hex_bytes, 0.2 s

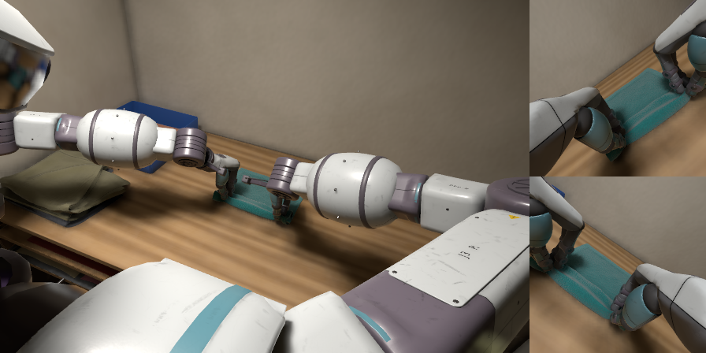R 97 640 713, -2 100 5, 29 -4 96, 0, tips 22 45 154, 30 65 155, 6 64 154. L -68 640 789, 5 100 3, -50 5 -87, 0, tips 21 -44 155, 30 -63 155, 5 -62 154. Base. Camera 683, 5 58 81, 100 -9 0

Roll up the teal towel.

7F585B7BF8EF803809FFF8008008008008008008008008007FD7B07BC71A8027F7FFF800800800800800800800800800800800800
